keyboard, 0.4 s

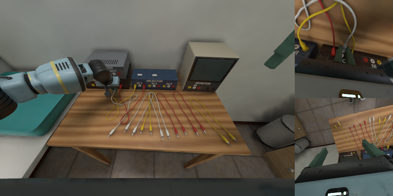R 333 108 199, 0 100 0, -100 0 0, 110. L -209 433 456, 0 91 41, -100 0 1, 11. Base. Head 0 49. Camera 480, 0 75 66, 100 0 0

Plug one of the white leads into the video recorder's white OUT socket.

L> d1 r1 w10 x10
